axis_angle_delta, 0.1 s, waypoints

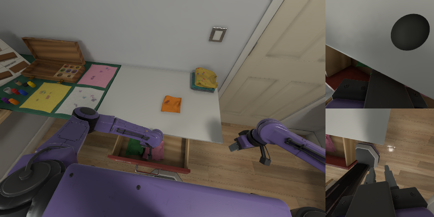R 332 -323 906, -4 13 -99, 33 -93 -14, 28. L 328 172 705, 0 43 -90, -1 -90 -43, 4. Base. Head 9 57. Camera 119 10 1520, 53 8 -84, 15 -99 0

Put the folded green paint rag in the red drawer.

right position: -0.1 0.0 0.0
left position: 0.0 -0.2 -0.2; rotation: 0.94 -0.31 0.12 0.3; gripper: 0.0
base: 0.0 0.0 0.0
